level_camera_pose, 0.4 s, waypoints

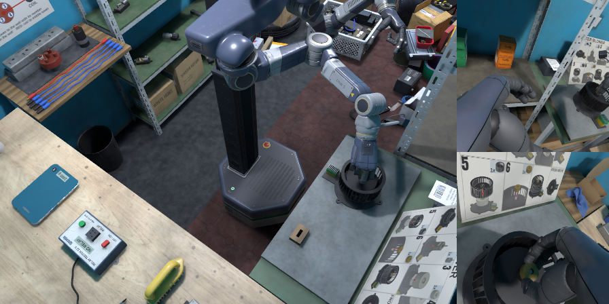R 339 1036 599, 0 100 0, -14 0 -99, 19, tips 14 32 123, 24 65 125, 5 66 124, -10 40 62, -21 39 56. L 479 903 1053, -50 57 -65, -79 -1 61, 80, tips 15 1 125, 24 -94 125, 6 -94 125, -10 -40 66, -21 -39 59. Base. Camera 2060, -8 82 57, 99 10 0
R585759400500600500486500401019t500500500i500500500m500500500r500500500l500500500 L620726513450557435421499561080t500500500i500500500m500500500r500500500l500500500 B500500500

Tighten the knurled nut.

R585760400500600500459500409003t504528488i497484495m500483493r500501496l500500498 Lt500500499
